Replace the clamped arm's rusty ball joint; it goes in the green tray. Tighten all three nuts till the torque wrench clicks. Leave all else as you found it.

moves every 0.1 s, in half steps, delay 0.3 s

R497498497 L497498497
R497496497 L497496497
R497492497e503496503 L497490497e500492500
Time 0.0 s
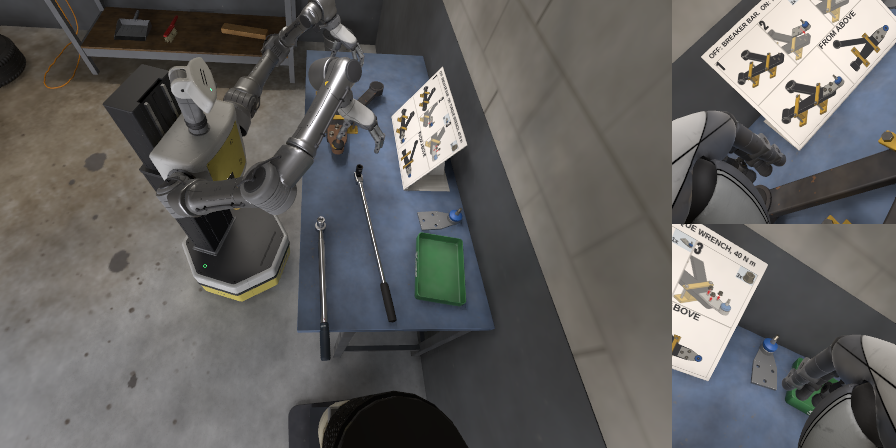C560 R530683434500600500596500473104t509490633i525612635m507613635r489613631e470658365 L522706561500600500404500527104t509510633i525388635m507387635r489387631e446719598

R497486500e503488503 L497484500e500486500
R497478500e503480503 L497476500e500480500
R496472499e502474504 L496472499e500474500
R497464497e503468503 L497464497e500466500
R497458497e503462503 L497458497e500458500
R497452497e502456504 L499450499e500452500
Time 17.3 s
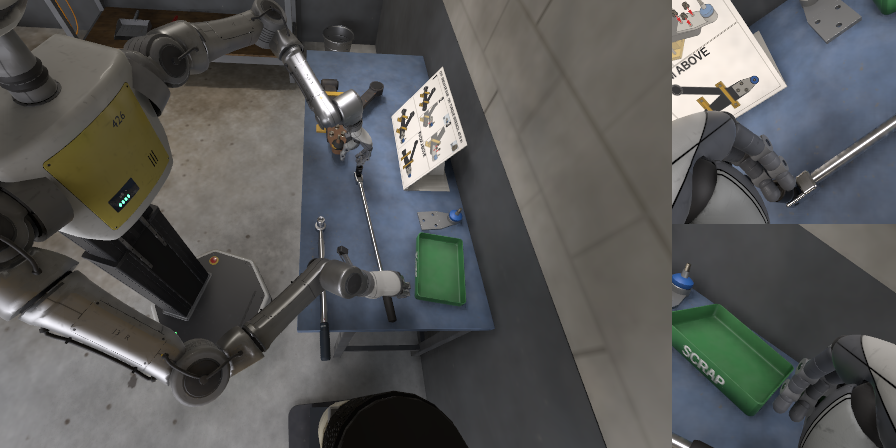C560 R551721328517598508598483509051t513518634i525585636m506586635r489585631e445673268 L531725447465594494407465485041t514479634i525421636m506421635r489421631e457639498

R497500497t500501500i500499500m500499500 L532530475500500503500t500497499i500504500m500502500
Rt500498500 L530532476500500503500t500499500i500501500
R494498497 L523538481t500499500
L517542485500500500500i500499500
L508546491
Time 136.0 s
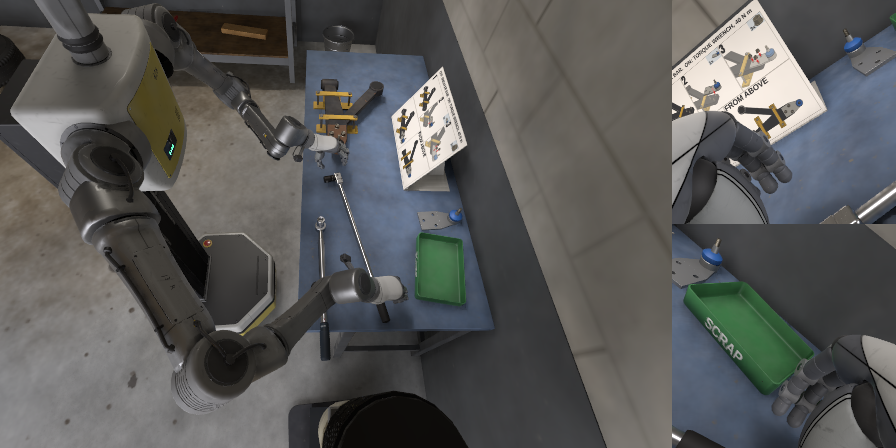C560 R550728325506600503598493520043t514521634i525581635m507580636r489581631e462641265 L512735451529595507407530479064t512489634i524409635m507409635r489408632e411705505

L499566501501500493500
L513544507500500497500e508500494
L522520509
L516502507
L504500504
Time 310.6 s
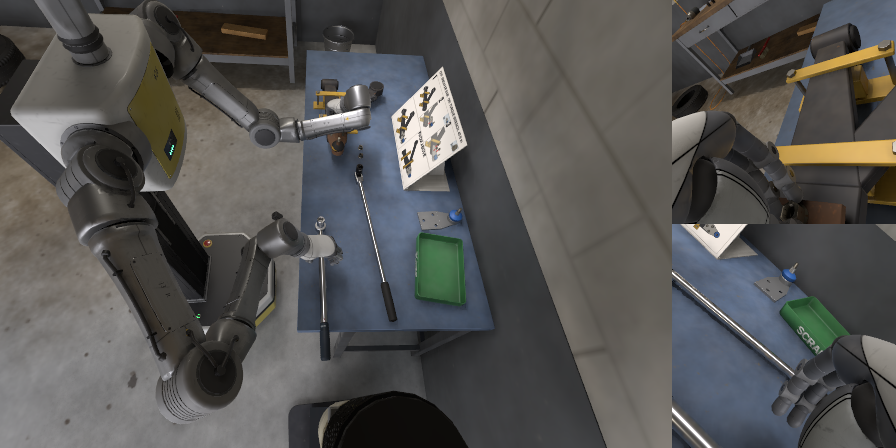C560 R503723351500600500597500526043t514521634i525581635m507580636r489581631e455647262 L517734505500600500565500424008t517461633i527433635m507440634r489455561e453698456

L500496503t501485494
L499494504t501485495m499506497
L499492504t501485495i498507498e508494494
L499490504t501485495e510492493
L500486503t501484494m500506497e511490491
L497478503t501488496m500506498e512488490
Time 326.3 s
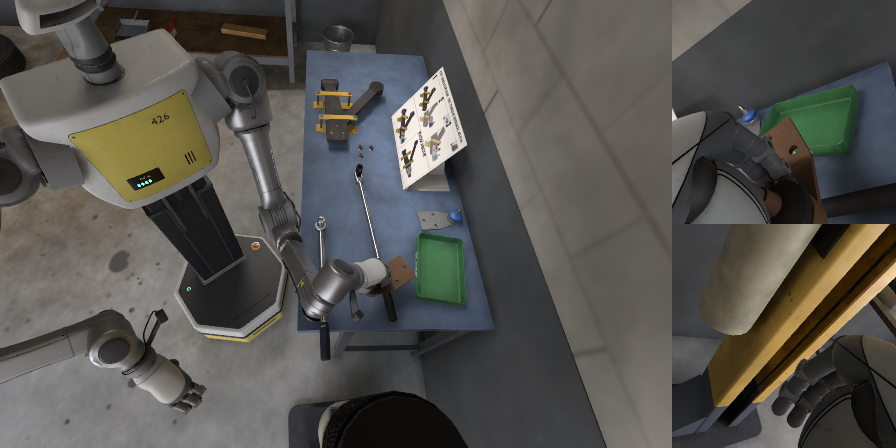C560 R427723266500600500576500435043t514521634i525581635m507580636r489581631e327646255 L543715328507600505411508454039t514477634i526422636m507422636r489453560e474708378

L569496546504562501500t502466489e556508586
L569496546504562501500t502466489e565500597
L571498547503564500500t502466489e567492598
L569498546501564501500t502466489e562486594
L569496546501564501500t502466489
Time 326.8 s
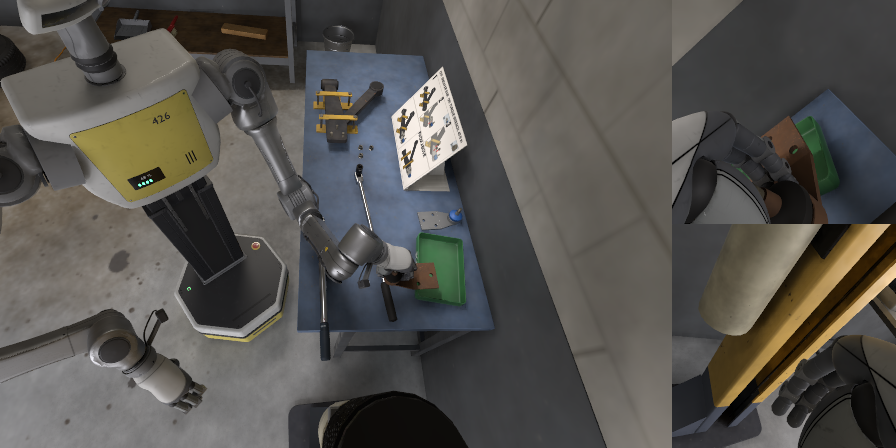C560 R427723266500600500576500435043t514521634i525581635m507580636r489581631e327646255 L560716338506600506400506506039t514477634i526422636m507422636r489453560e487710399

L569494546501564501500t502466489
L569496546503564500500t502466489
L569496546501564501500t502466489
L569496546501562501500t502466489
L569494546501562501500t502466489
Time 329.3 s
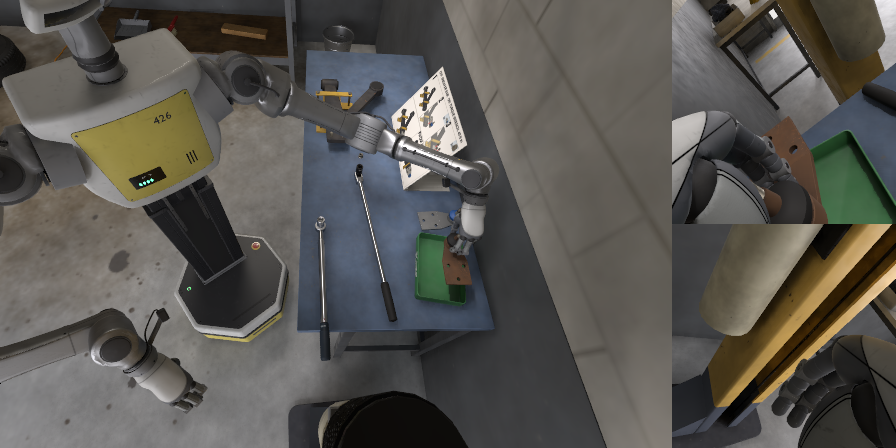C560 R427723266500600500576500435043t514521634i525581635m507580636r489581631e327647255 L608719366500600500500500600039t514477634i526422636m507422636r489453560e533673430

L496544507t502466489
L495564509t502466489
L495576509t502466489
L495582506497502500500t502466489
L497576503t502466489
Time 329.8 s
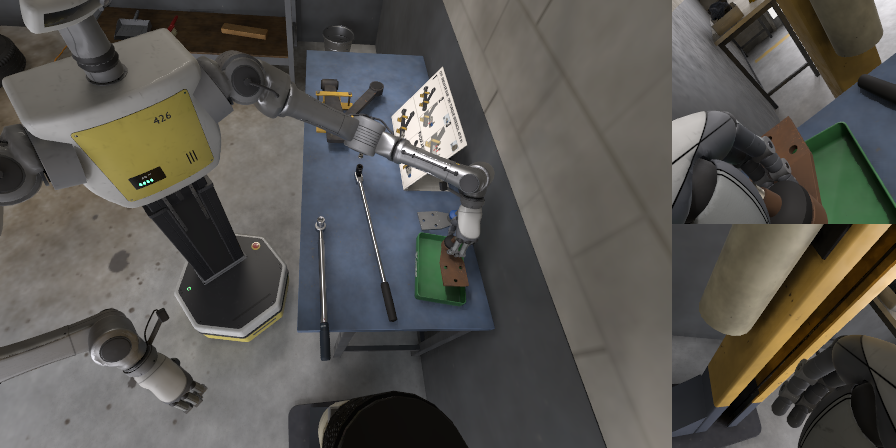C560 R427723266500600500576500435043t514521634i525581635m507580636r489581631e327647255 L608728368500600500500500600039t514477634i526421636m507422636r489453560e532675429

L494566500t502466489
L494552500t502466489
L494534500t502466489
L496518502t502466489
L497504500t502466489
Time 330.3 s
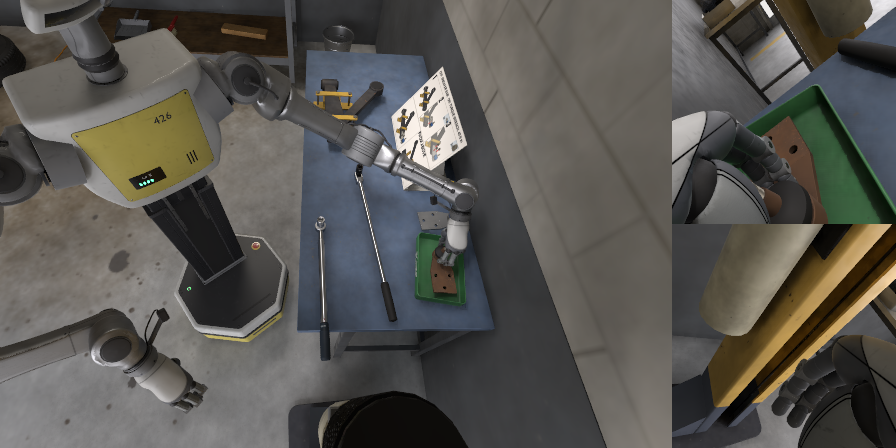C560 R428723266500600500576500435043t514521634i525581635m507580636r489581631e327647255 L608748368499600499501501600039t514477634i526421636m507422636r489453560e531677421

Lt502466489
Lt502466489
L496492502501500499500t502466489
Lt502466489
L496494502t502466489
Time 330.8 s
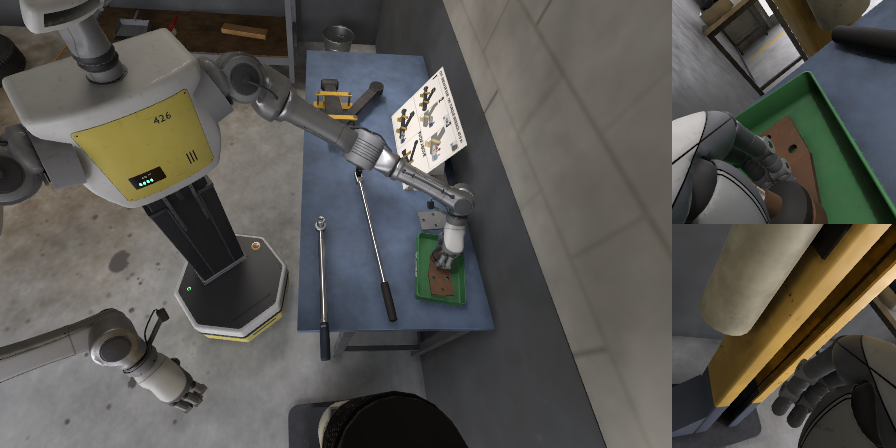C560 R427723266500600500576500435043t514521634i525581635m507580636r489581631e327647255 L608751368500600499501501600039t514477634i526422636m507422636r489453560e531677418

L496498502t500479495i498512497m500512496
Lt500496500i500502500m500502500
L497496500501502501500t500501500i500499500m500499500
L497496500501500501500
Li500499500m500499500
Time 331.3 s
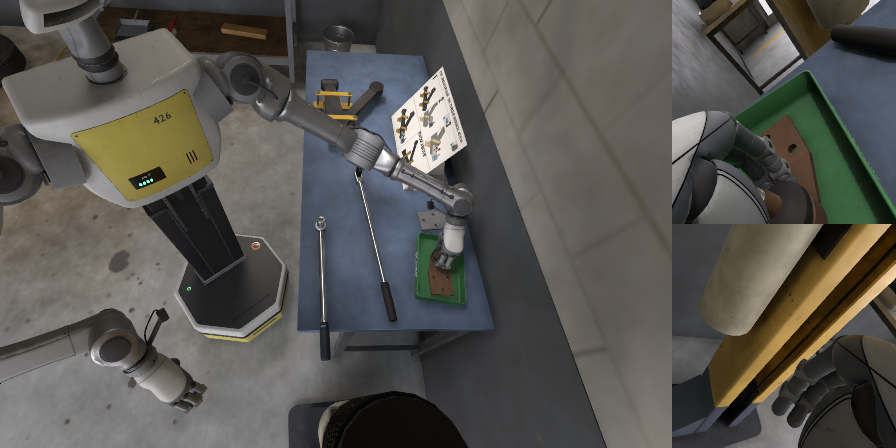C560 R427723266500600500576500435043t514521634i525581635m507580636r489581631e327646255 L608751368500600500501500600041t514478634i526421636m507421636r489453560e531677419

Lt500500499i500499500m500499500
Lt500503500i500496500m500496500
Lt499507500i500493500m500493500r500502504
L496490502t499509500i500491500m500491500r500501505
L496474502i500492500m500492500r500501506
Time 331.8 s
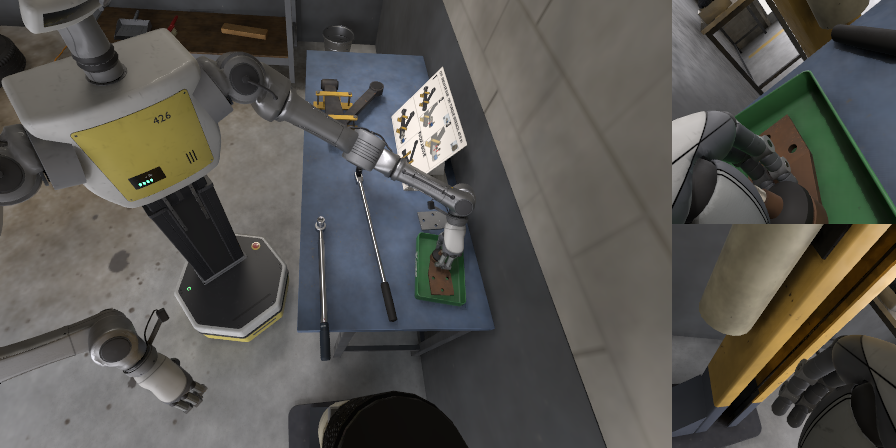C560 R427723266500600500576500435043t514521634i525581635m507580636r489581631e327647255 L608751368500600500501500600046t513481634i526419636m507419636r489453560e532677418

L496454502r500501506
L496434502i499498499m500498499r500501505
L497416503499498499500r500502504
L499400504499496499500r500501503
L501404517499484501500
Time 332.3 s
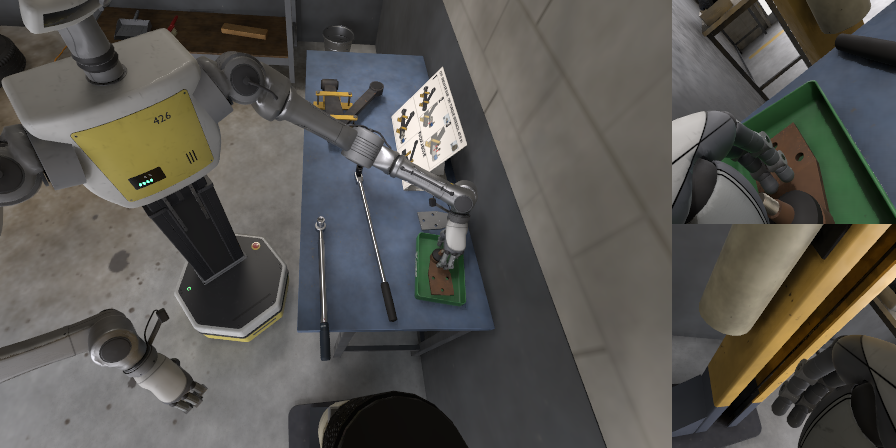C560 R427723266500600500576500435043t514521634i525581635m507580636r489581631e327647255 L607743368500600500501500600064t512489634i526409636m507409636r489455568e531677423

L508434538499458501500
L512470560499436501500
L513492570499424501500e455542554
L515500572499422501500
L515504569500422500500
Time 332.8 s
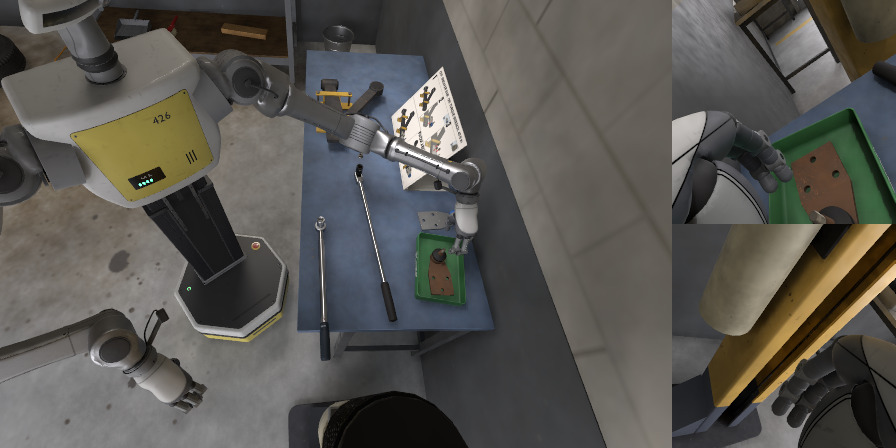C560 R427723266500600500576500435043t514521634i525581635m507580636r489581631e327647255 L609725375500600500475500597065t512490634i525409635m507409635r489456571e527679438

L515502569501422499500
L515502569501422499500
L516502570501422499500
L515502569501422499500
L513504568501426499500
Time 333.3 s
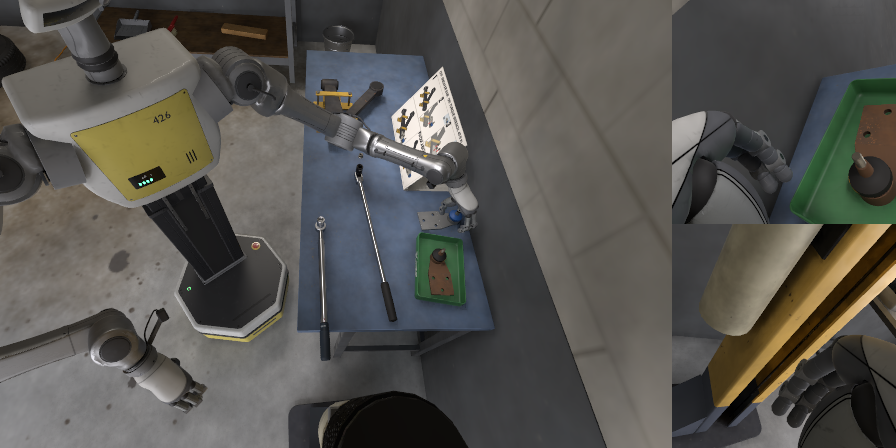C560 R427723266500600500576500435043t514521634i525581635m507580636r489581631e327647255 L614725393500600500419500559065t512490634i525409635m507409635r489456571e516689446

L512508558501434499500
L508516546503448491500
L499530527503468470500
L492534512504488460500
L489524500505498472500
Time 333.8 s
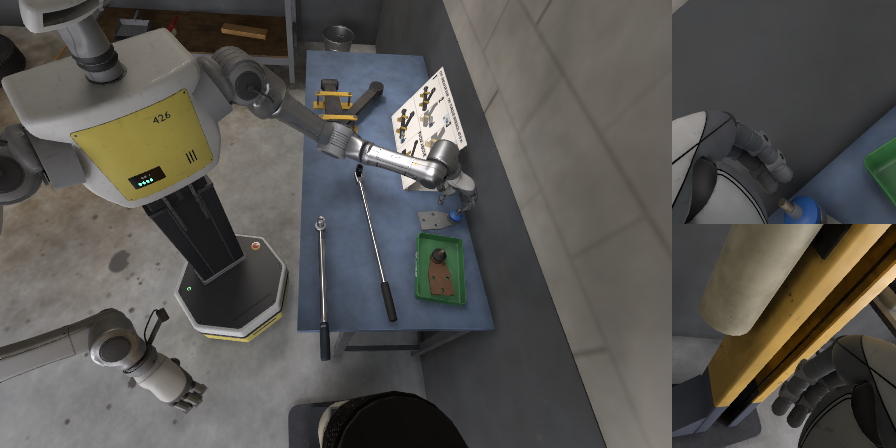C560 R427723266500600500576500435043t514521634i525581635m507580636r489581631e327647255 L618727408502600499400502503065t512490634i525409635m507409635r489456571e511695441

hold
hold
hold
hold
hold
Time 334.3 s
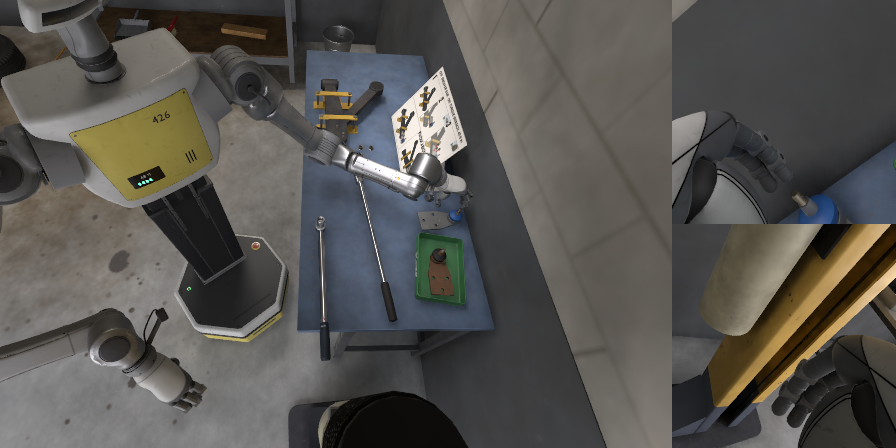C560 R427723266500600500576500435043t514521634i525581635m507580636r489581631e327647255 L618731409521598502402521498065t512490634i525409635m507409635r489456571e502702441

L499498504
L499500504
hold
hold
hold
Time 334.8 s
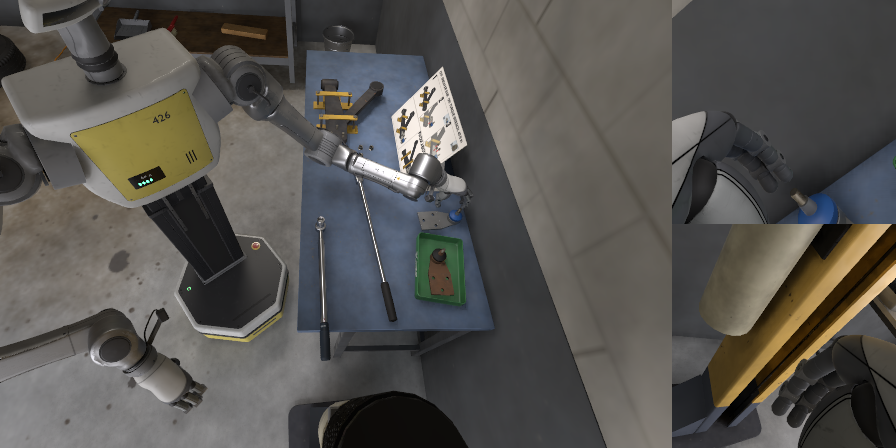C560 R427723266500600500576500435043t514521634i525581635m507580636r489581631e327647255 L618732410521598502402521498065t512490634i525409635m507409635r489456571e502702441

L516508501
L531522505
L533540503
L523554502
L510552501
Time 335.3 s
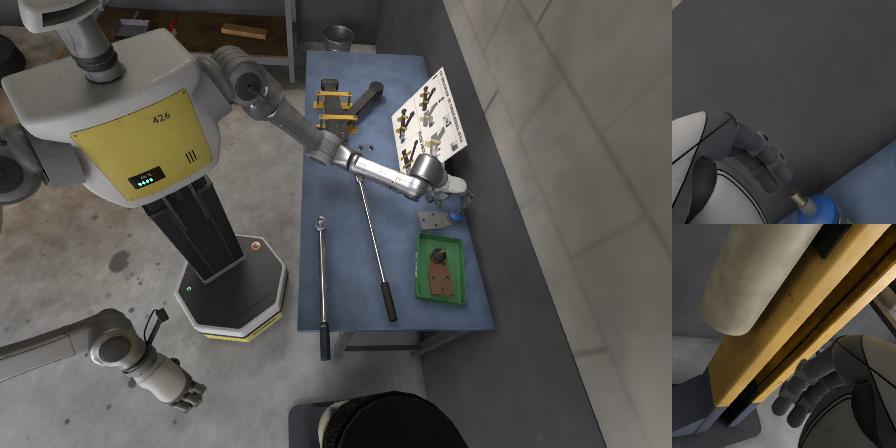C560 R427723266500600500576500435043t514521634i525581635m507580636r489581631e327647255 L621734410520598502402520498065t512490634i525408635m507409635r489456571e505701440

L499540501
L483522501
L470508499
L463498498
L462496497
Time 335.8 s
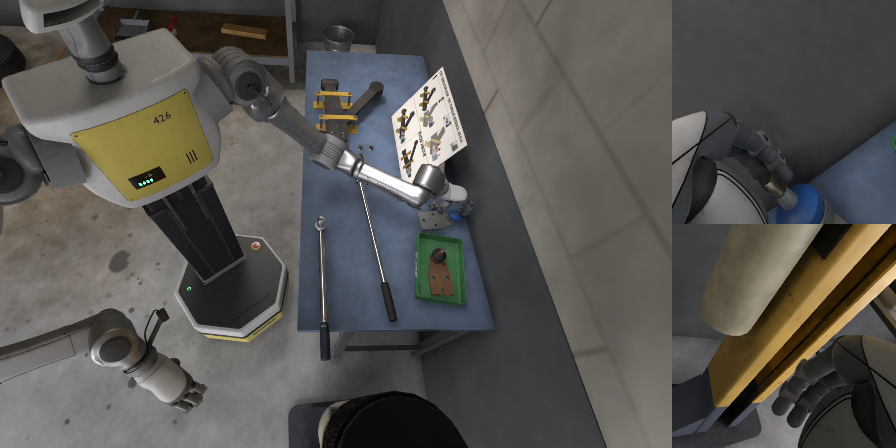C560 R427723266500600500576500435043t514521634i525581635m507580636r489581631e327647255 L624746410520598502402520498065t512490634i525409635m507409635r489456571e505701436

L462498497i500503500m500502500
L467498497i500503501
L483498498499506504500i500504501
L501498499500514508500m500503500
L516498501500522514500i500504500
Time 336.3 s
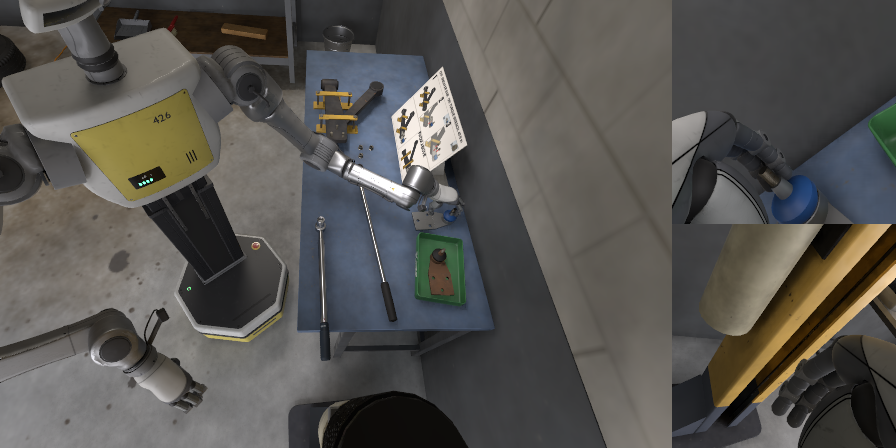C560 R427723266500600500576500435043t514521634i525581635m507580636r489581631e327647255 L615746410521598502402521498066t512490634i526407635m507408635r489456571e497706439

L523498502501526517500
L524496501501530520500i500499499m500501500
L523494502501530520500i500498500m500499500
L517494502501524517500
L514494502500518511500
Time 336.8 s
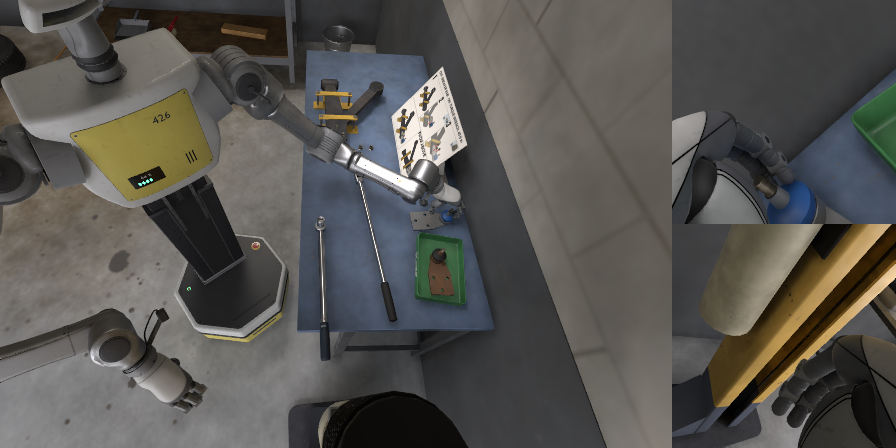C560 R427723266500600500576500435043t514521634i525581635m507580636r489581631e327647255 L618746409509600500402509517063t512490634i526411636m507410635r489456571e506698444

L507496501500510506500
L501494501499504501500
hold
hold
hold
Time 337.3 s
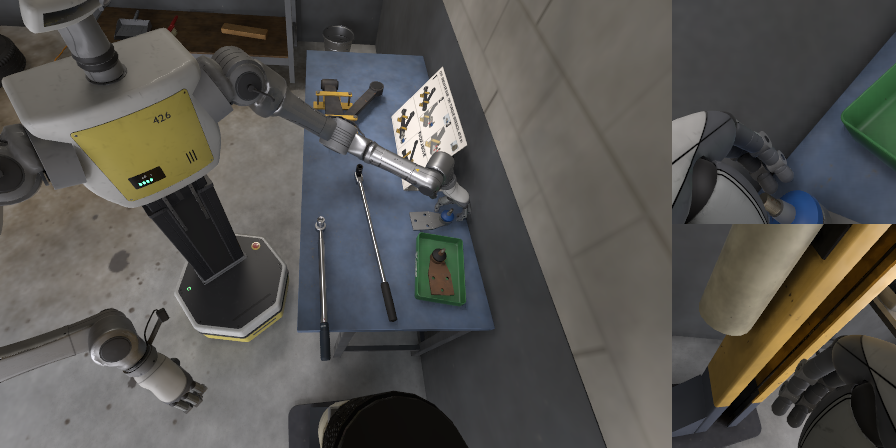C560 R427723266500600500576500435043t514521634i525581635m507580636r489581631e327647255 L621746409500600500405500530064t512490634i526409636m507409635r489456571e514691446

hold
L500512500
L503528500
L503534500
L501528501
L499516501
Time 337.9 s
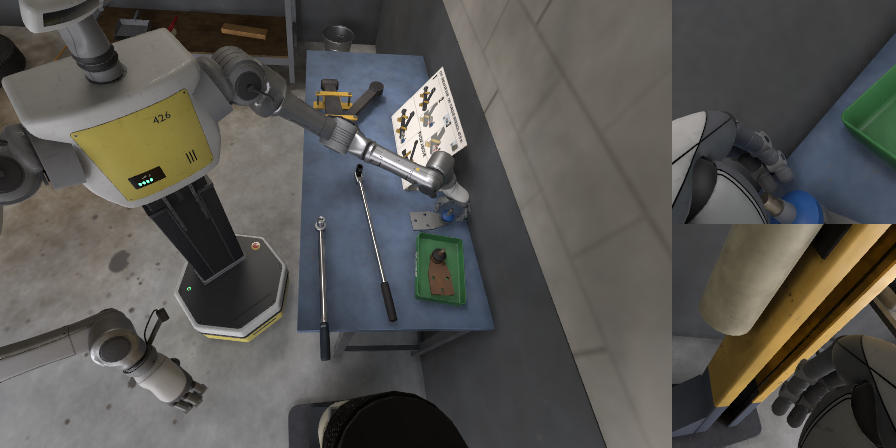C560 R427723266500600500576500435043t514521634i525581635m507580636r489581631e327647255 L621748409500600500405500530064t512490634i526409636m507409635r489456571e515691444

hold
hold
hold
hold
Lt500497500i500501500m500502500
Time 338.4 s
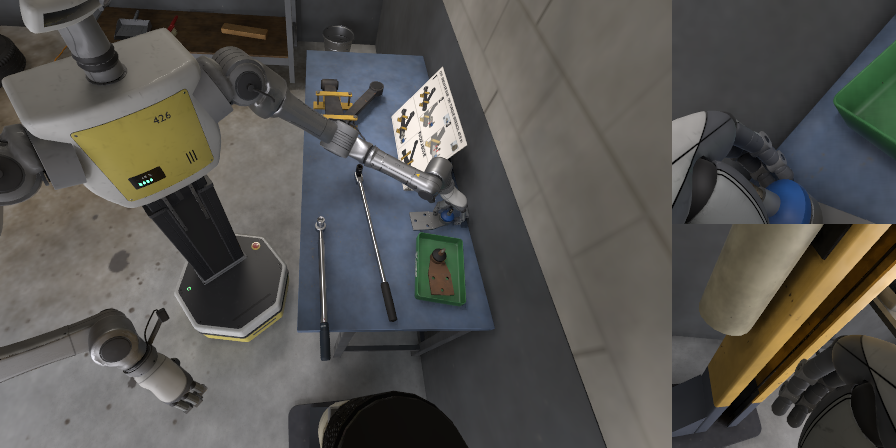C560 R427723266500600500576500435043t514521634i525581635m507580636r489581631e327647255 L622753410500600500405500530064t512490634i526409636m507409635r489456571e515692443

Lt501494500i500504500m500505500
hold
L497498500500502500500t501495500i500505500m500505500
Lt501496500i500505500m500505500
Lt501496500i500505500m500505500
Li500505500m500505500
Lt501497500i500506500m500505500
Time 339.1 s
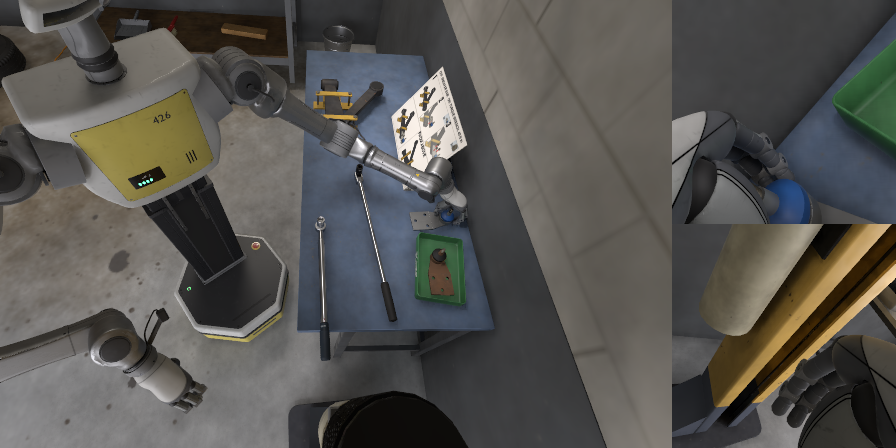C560 R427723266500600500576500435043t514521634i525581635m507580636r489581631e327647255 L622753409500600500405500531051t513483634i526415636m507416635r489456571e515692443

Lt500497501i500506500m501500500
Lt501497501i500501500m500499500
Lt500495499i499504499m500504499
Lt501481495i499511497m499511497r500500497
Lt503469491i498518496m499517495
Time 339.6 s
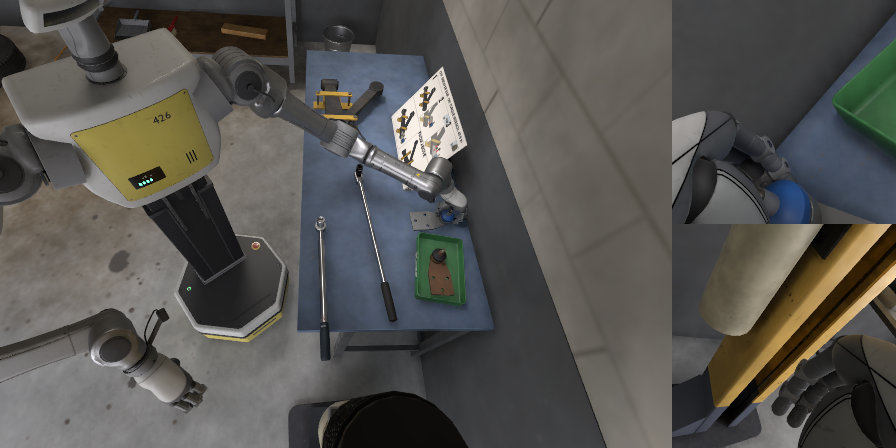C560 R427723266500600500576500435043t514521634i525581635m507580636r489581631e327647255 L622753409500600500405500531044t514479635i526420636m507419635r489456571e515691443

L497496500t503466489i498519495m499517494r500500497
L497492500t503465489i498520495m500517494r500500497
L497486500t503465489m500517494r500500497
L497478500t503466489r500500497
L497470500t503465489r500500497
L497466500t503465489r500499497
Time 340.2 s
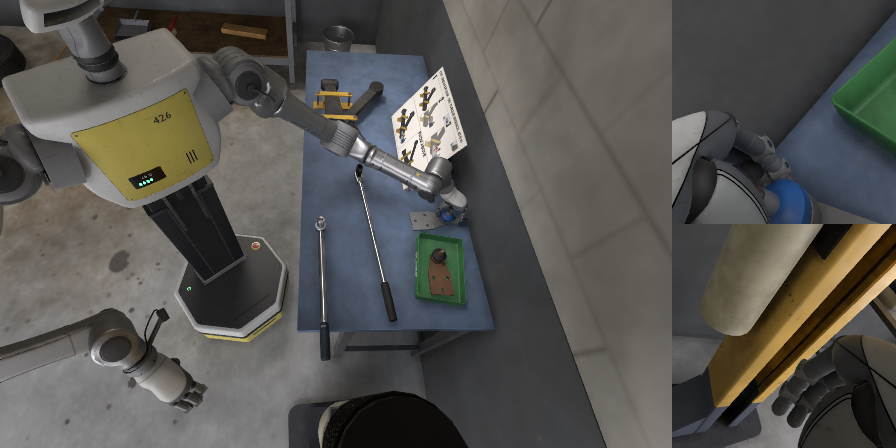C560 R428723266500600500576500435043t514521634i525581635m507580636r489581631e327647255 L622753410500600500405500531040t514478634i526422635m507422635r489456567e515692443

L497458500t503464488m499516495r500499497
L497454500t503464488i497518495r500499497
L496450499t503464488
L489448498t503464488r500499498
L481444496t503464488r499498499
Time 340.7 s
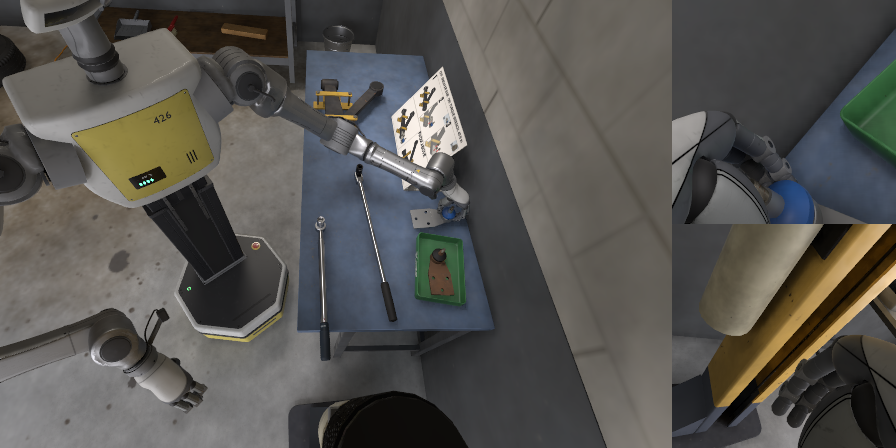C560 R428723266500600500576500435043t514521634i525581635m507580636r489581631e327646255 L622746409501600500405500531040t514478634i526423635m506422634r489455562e515691446

L477440495t503464488
L477436495t503464488
L476434494t503464488
L476434494t503464488m500515496
L476438494t503464488
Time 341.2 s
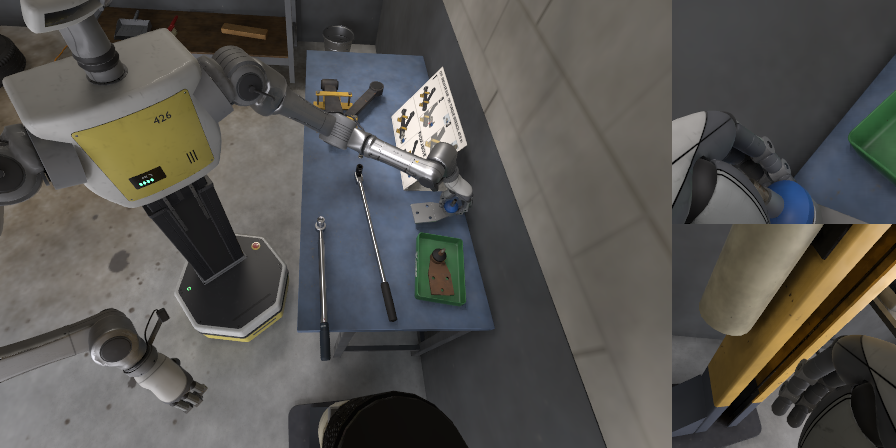C560 R427723266500600500576500435043t514521634i525581635m507580636r489581631e327646255 L618733408501600500405501531040t514478634i525422635m506423634r488453560e513690451

L479440494t503464488
L480446495t502464488
L483452495t502464488
L489468498t502464488
Lt502464488
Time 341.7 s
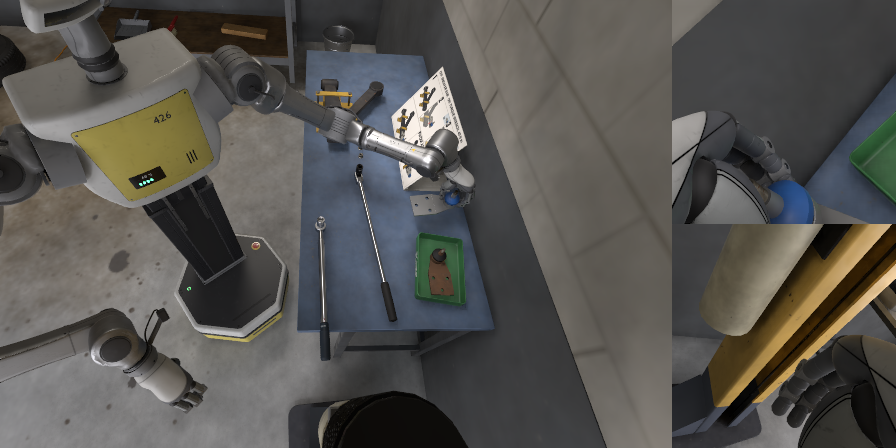C560 R428723266500600500576500435043t514521634i525581635m507580636r489581631e327647255 L613719407501600500405501531040t514478634i525422635m506422635r488453560e513688455

Lt502464488
Lt502464488
Lt502464488
Lt502464488
L494490500t502464488
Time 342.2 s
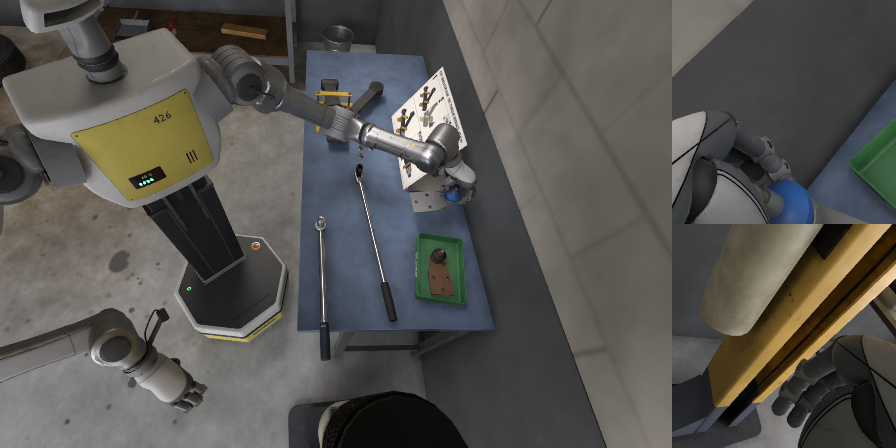C560 R428723266500600500576500435043t514521634i525581635m507580636r489581631e327647255 L612716407500600500405500531040t514478634i525422635m506422635r488453560e513687456

Lt502464488
Lt502464488
L496492499500500503500t502464488
Lt501464488
Lt501464488
L485492505500502500500t501464488
L465492514500508500500t501464488
